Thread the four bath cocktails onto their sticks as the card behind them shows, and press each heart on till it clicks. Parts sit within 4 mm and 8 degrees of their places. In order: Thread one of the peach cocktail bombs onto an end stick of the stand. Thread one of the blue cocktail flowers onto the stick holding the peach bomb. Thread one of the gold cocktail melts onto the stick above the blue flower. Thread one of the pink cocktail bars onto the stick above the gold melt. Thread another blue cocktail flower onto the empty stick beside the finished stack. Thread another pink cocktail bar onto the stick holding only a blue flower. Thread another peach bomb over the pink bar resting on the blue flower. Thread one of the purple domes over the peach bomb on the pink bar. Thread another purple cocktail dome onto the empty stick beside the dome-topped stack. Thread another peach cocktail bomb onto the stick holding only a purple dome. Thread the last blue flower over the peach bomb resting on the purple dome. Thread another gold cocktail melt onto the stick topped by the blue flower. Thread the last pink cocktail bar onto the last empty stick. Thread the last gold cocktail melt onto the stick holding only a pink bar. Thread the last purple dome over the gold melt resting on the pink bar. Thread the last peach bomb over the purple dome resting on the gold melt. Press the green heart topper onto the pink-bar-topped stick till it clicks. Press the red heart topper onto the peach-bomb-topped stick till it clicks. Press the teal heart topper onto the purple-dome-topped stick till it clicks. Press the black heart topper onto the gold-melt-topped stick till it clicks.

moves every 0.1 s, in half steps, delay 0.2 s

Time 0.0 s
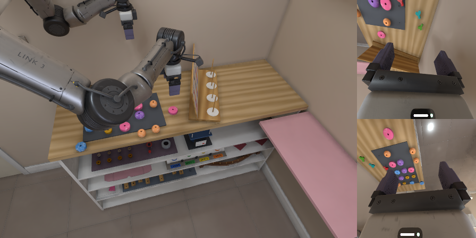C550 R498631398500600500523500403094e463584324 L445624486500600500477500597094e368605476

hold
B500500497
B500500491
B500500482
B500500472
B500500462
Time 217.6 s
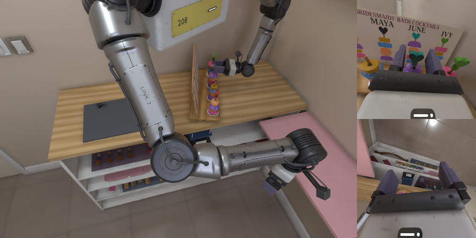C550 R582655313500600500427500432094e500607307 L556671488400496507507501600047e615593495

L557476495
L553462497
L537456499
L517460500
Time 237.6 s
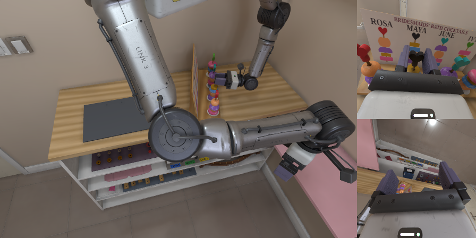C550 R583631314500600500428500431094e501584307 L553671460400495508508502600037e605593471

hold
hold
hold
L528496498
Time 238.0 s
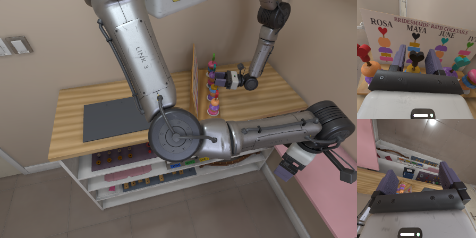C550 R583631314500600500428500431094e501584307 L553671460400495508508501600047e605593471

L559490495500500500540
L585470493500500500540
L589450493500500500540
L587434494500500500540
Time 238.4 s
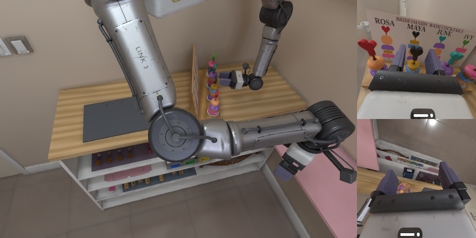C550 R583631314500600500428500431094e501584307 L562669459400495508508501600047e607592470

L579428494500498500533
L561436496
L544452496
L521474497
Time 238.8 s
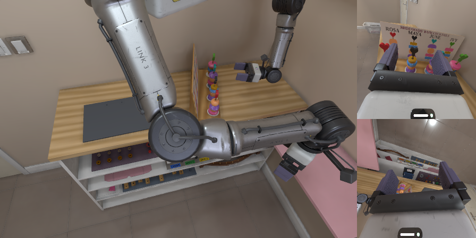C550 R583631314500600500428500431094e501584307 L579655458400496507507501600083e618580475

hold
hold
hold
hold
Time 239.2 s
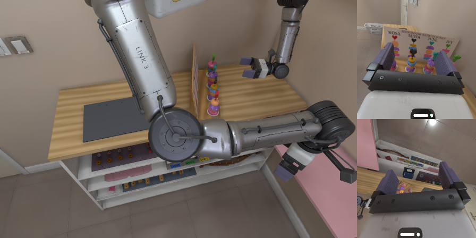C550 R583631314500600500428500431094e501584307 L583651458400496507507501600094e622575477

hold
hold
hold
hold
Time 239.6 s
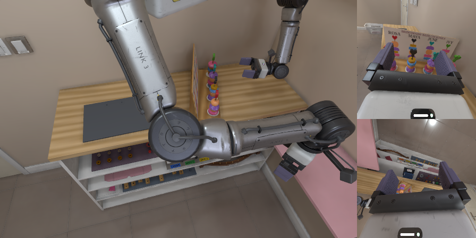C550 R583631314500600500428500431094e501584307 L583651458400496507507501600094e622575477

hold
hold
hold
hold
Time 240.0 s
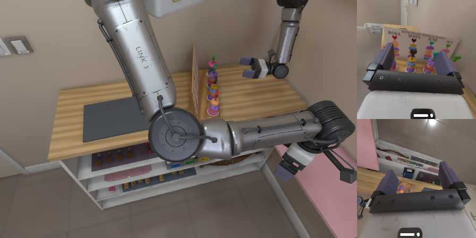C550 R583631314500600500428500431094e501584307 L583651458400496507507501600094e622575477

done
